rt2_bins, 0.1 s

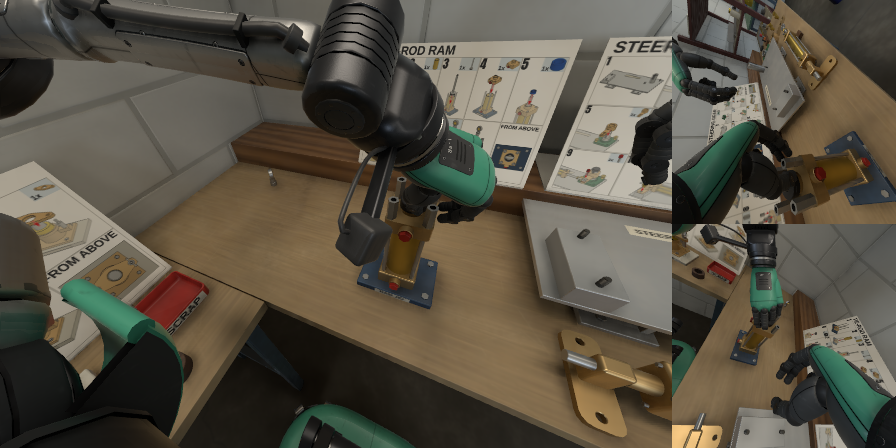R 442 -183 1121, 1 0 -100, 34 94 0, 26, tips 14 26 124, 24 67 125, 6 67 125, -10 40 66, -21 39 59. L 412 23 1043, 47 16 -87, -23 97 6, 20, tips 16 -30 124, 23 -65 126, 6 -64 125, -10 -40 64, -22 -40 57. Base. Head 24 36. Camera 154 36 1256, 63 33 -71, 40 -91 -7

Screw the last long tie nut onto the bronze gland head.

0 128 128 128 128 128 128 186 128 128 128 128 128 128 128 128 128 128 128 128 128 128 128 128 128 128 127 128 159 202 128 128 128 128 128 128 128 128 128 128 128 128 128 128 128 128 128 128 128 128
